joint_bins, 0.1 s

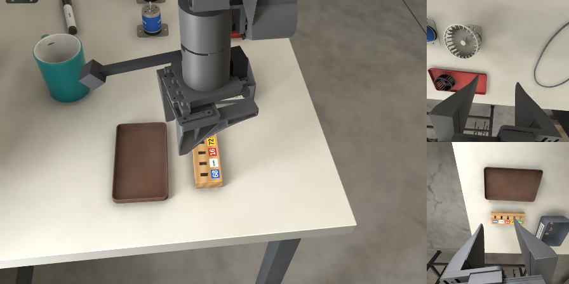R joints 6 24 76 78 91 -10, 403 -274 116, 3 -1 -100, -28 96 -2, 61. L joints 1 20 81 75 90 -1, 397 296 117, 7 0 -100, 3 100 0, 75. Camera 416 -642 562, 7 61 -79, 100 -6 4

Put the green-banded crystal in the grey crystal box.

132 129 126 128 128 118 190 128 128 128 128 128 128 255
